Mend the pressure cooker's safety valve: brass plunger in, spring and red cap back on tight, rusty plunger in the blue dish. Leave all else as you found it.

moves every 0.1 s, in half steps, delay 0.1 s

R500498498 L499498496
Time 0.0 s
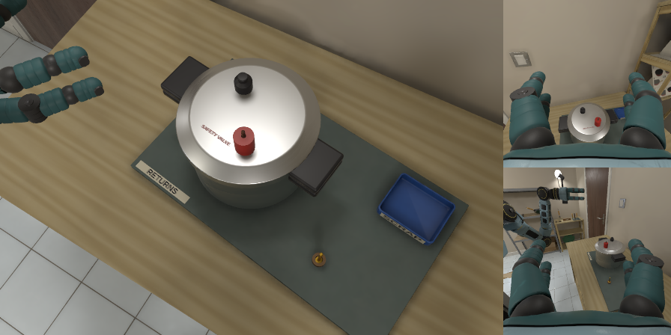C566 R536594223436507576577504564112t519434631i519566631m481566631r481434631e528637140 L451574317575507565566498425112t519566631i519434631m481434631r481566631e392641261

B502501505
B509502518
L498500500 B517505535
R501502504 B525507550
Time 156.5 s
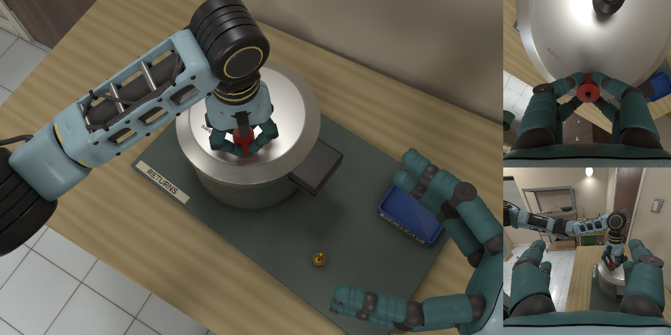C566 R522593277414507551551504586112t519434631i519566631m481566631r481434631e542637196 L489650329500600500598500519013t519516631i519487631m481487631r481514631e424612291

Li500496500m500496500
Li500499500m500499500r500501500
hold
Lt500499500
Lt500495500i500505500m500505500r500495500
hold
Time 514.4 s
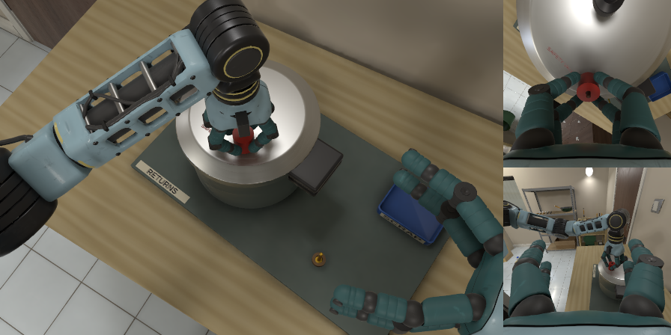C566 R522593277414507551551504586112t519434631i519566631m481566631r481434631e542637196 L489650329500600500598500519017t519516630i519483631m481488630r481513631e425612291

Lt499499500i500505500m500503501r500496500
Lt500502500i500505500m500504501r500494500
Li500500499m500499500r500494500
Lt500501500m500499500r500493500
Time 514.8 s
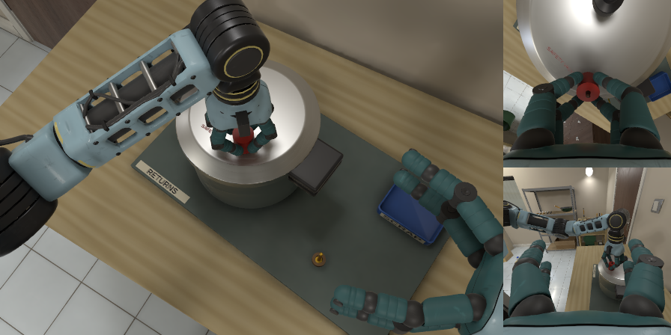C566 R522593277414507551551504586112t519434631i519566631m481566631r481434631e542637196 L489649329500600500598500519013t519516631i519487632m481490632r481510632e425612291

Lt500494498i500507497m500507497r500493496
Lt500490497i500515495m500514494r500486493
Lt500487495i500520491m500519491r500482489
Lt500493497i500514494m500511495r500488493
Lt500492497i500515494r500487493
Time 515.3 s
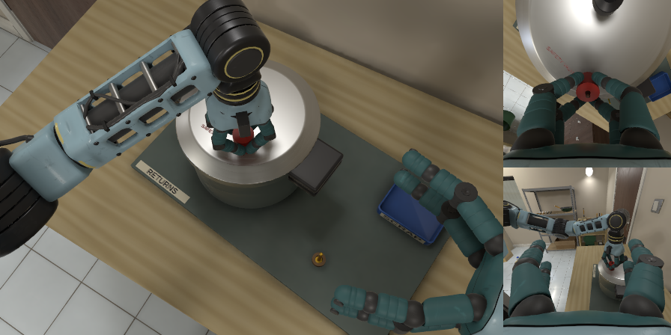C566 R522593277414507551551504586112t519434631i519566631m481566631r481434631e542637196 L489650329500600500598500519009t519514630i519488631m481494630r481507631e425612291

Lt499491497i500517493m500511495r500485493
Lt499490496i500519492m500513494r500484492
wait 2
Li500518491m500512494
Lt500492497i500514494m500509496r500488495
Lt500497499i500505498m500503498r500496498
Lt500501500i500499500m500499500r500501500
Lt500503500i500497500m500497500r500503500
Lt500505500i500496500m500495500r500505500
Lm500496500
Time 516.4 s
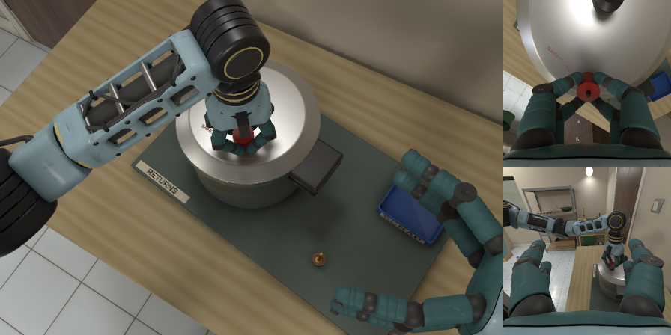C566 R522593277414507551551504586112t519434631i519566631m481566631r481434631e542637196 L489650329500600500598500519015t519517631i519486631m481492630r481510631e425612291

Li500497500
Lt500498500m500498500
Lt500497500i500499500
Lr500502500
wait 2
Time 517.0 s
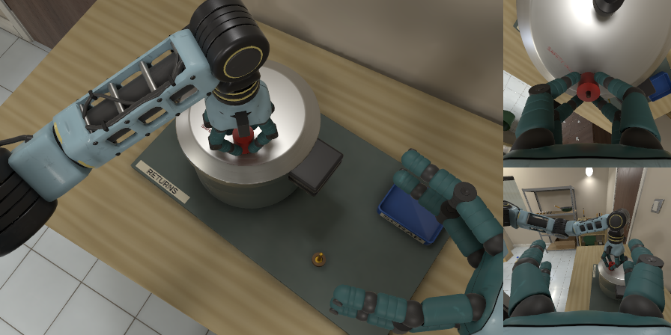C566 R522593277414507551551504586112t519434631i519566631m481566631r481434631e542637196 L489650329500600500598500519017t519517631i519483631m481488630r481514631e425612291

Lt499496500i500506500m500503501r500496500
Lr500499500
Lt500498501m500503501
Li500501500m500501500r500499500
Lt500495498i500507497m500507497r500491497
Lt500490496i500514494m500513494r500485494
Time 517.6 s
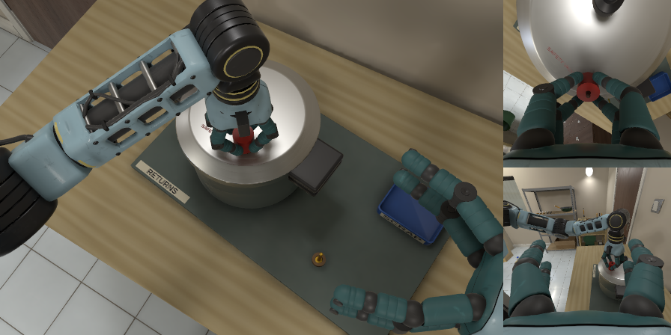C566 R522593277414507551551504586112t519434631i519566631m481566631r481434631e542637196 L489649329500600500598500519012t519515632i519487632m481490631r481513632e425612291

Lt500488494i500518491m500517491r500481491
Lr500485493
Lt499488495i500518491m500513493
Lt499489496i500518492
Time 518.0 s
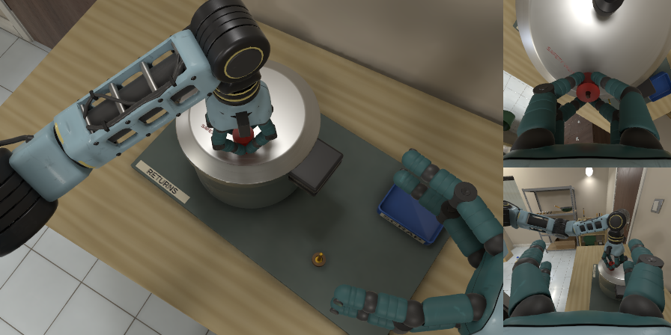C566 R522593277414507551551504586112t519434631i519566631m481566631r481434631e542637196 L489650329500600500598500519010t519514631i519488631m481493630r481509630e424612291

Lm500512494
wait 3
Lt499491497i500513494m500509496r500490496
Lt500497499i500505498m500503499r500497499
Lt500501500i500499500m500499500r500501500
Lt500503500i500497500m500497500r500503500
Lt500504500i500496500m500496500r500504500
hold
Lm500497500r500503500
hold
Lt500499500r500502500
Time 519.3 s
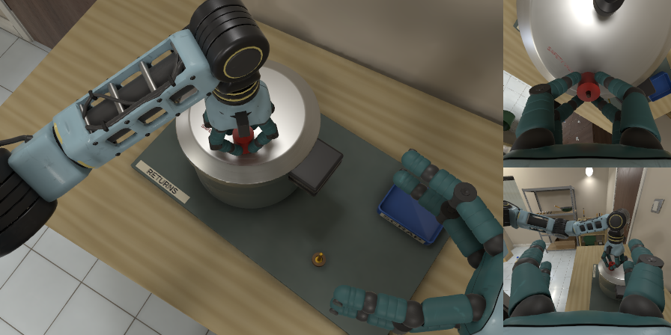C566 R522593277414507551551504586112t519434631i519566631m481566631r481434631e542637196 L489650329500600500598500519017t519517631i519484631m481489630r481513630e425612291

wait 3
Lt499496500i500505500m500502501r500498501
hold
Lt499496500i500505500m500503501r500497501
Lt500501500i500501500m500499500r500496500
Lr500495500
Lr500494500
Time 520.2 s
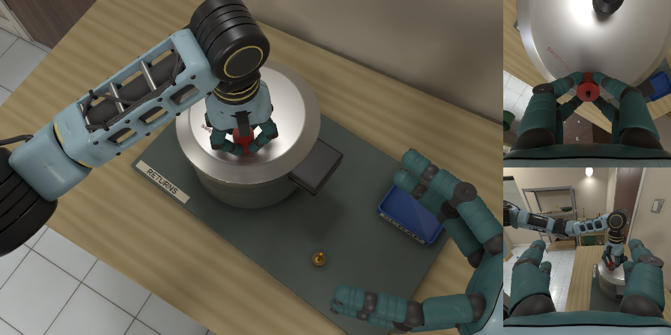C566 R522593277414507551551504586112t519434631i519566631m481566631r481434631e542637196 L489650329500600500598500519013t519516631i519487632m481489631r481511632e425612291

Lm500499500r500494500
Lt500499500i500502499r500495499
Lt500495498i500509497m500507498r500492496
Lt500490496i500515493m500513494r500486492
Lt500488495i500519491m500517492r500482490
Lt500493497i500513494m500508496r500489494
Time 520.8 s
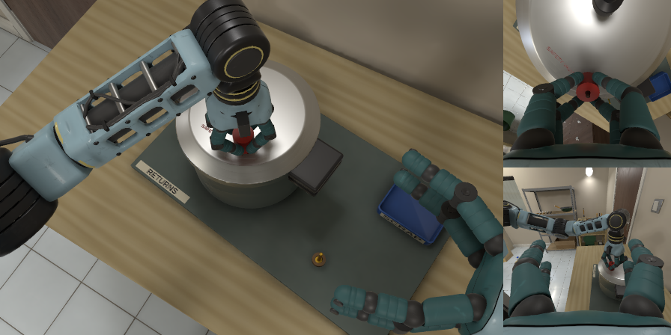C566 R522594277414507551551504586112t519434631i519566631m481566631r481434631e542637196 L489650329500600500598500519009t519514630i519488631m481493629r481507631e425612291

Lt499492497i500515494m500507497r500488494
Lt499493498i500514494m500506498r500489495
Li500513495m500505498r500490495
Lt500492497i500515494m500507497r500488494
Lt500493497i500513494m500506497r500490495
Lt500491497i500516493m500508496r500487494
Lt500490496i500517492m500510495r500485493
Lt500495498i500509496m500505498r500493497
Lt500501500i500499500m500499500r500501500
Lt500503500i500498500m500497500r500502500
Lt500504500i500496500m500496500r500504500
Lm500496500
hold
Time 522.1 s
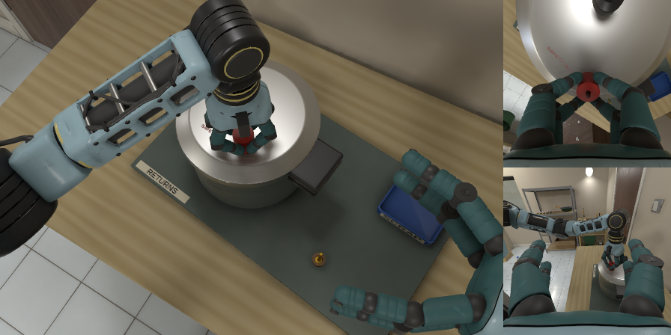C566 R522593277414507551551504586112t519434631i519566631m481566631r481434631e542637196 L489650329500600500598500519015t519517630i519485631m481491629r481510631e424612291

Lr500502500
Lt500498500r500502500
hold
hold
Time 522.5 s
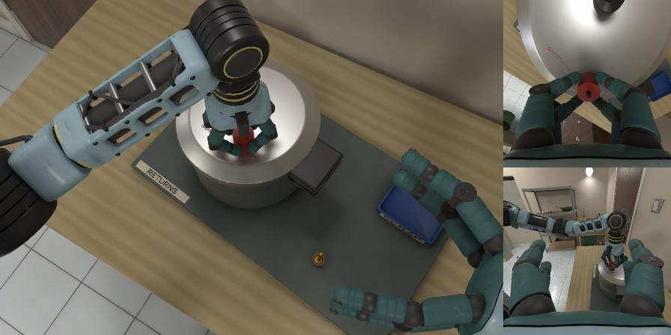C566 R522593277414507551551504586112t519434631i519566631m481566631r481434631e542637196 L489650329500600500598500519016t519516630i519484631m481488629r481512631e425612291

Lr500502500
hold
Lt499497501i500505500m500501502r500497501
hold
Lt499501500i500505500m500502501r500496500
Li500499500m500504501r500494500
Lm500505500r500494500
Li500500499m500500499r500493499
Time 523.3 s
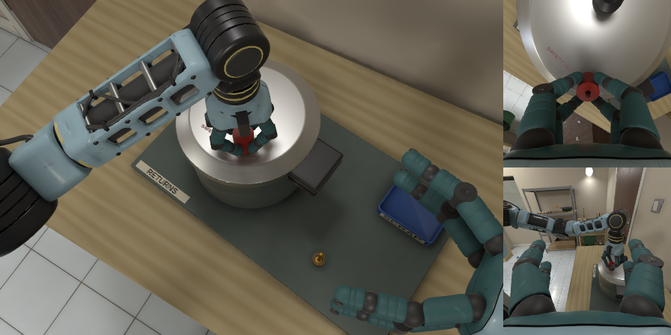C566 R522593277414507551551504586112t519434631i519566631m481566631r481434631e542637196 L489649329500600500598500519014t518517631i519486632m481490632r481510632e425612291

Lt500495499i500509497m500506497r500493496
Lt500491497i500515494m500513493r500487492
Lt500488496i500520492m500518491r500483490
Lt500490496i500517493m500513494r500485492
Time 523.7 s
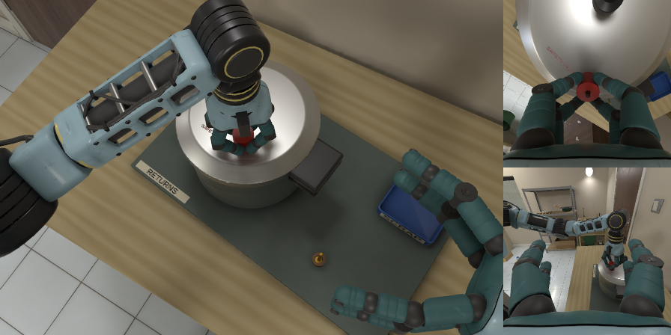C566 R522594277414507551551504586112t519434631i519566631m481566631r481434631e542637196 L489650329500600500598500519010t518515630i519488631m481494630r481507631e425612291

Lt500490496i500518492m500512494r500485492
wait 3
Lt500493497i500513494m500509496r500488494
Lt500497499i500505498m500503499r500496498
Lt500501500i500499500m500499500r500501500
Lt500503500i500497500m500497500r500503500
Lt500504500i500496500m500496500r500504500
hold
Lm500497500
Lt500498500m500498500
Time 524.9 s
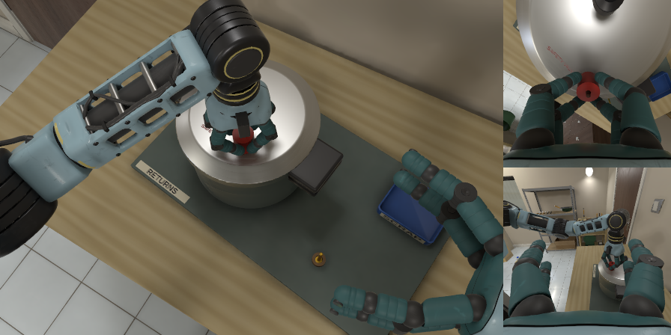C566 R522593277414507551551504586112t519434631i519566631m481566631r481434631e542637196 L489650329500600500598500519019t519519630i519484631m481490630r481511631e425612291

Lt500497500
hold
Lr500501500
hold
Lt500501500i500505500m500502501r500497500
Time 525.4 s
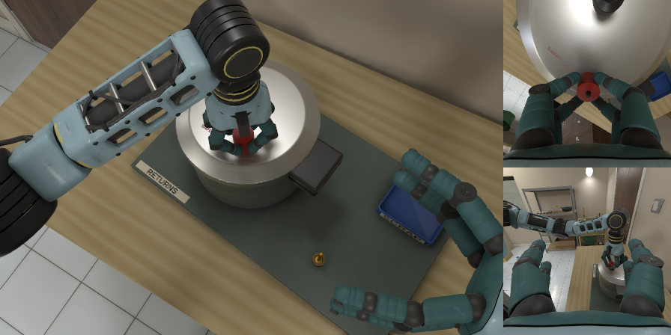C566 R522593277414507551551504586112t519434631i519566631m481566631r481434631e542637196 L489650329500600500598500519016t519516630i519484631m481489630r481511630e425612291

hold
Lr500496500
Lt500501501i500499500m500498501r500496500
Li500499500r500495500
Lm500498500r500494499
Lt500497499i500506498m500505498r500495498
Lt500492497i500513495m500513495r500489494
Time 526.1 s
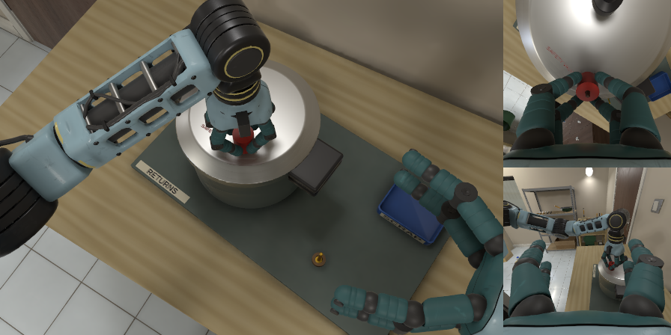C566 R522594277414507551551504586112t519434631i519566631m481566631r481434631e542637196 L489650329500600500598500519016t519517631i519486631m481489631r481508632e425612291

Lt500489496i500519492m500518492r500483491
Lt500491496i500518492r500483491
Lt499491496i500518492r500483491
Lm500509495r500485492
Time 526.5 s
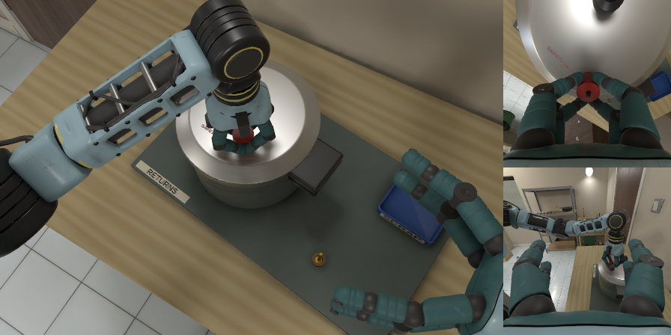C566 R522593277414507551551504586112t519434631i519566631m481566631r481434631e542637196 L489650329500600500598500519009t519514630i519489630m481497628r481505630e425612291

Lm500509496
hold
Lt500491497
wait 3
Lt500493498i500513495m500507497r500489495
Lt500498499i500505498m500502499r500496498
Lt500501500i500499500m500499500r500501500
Lt500503500i500497500m500497500r500503500
Lt500503500i500497500m500496500r500503500
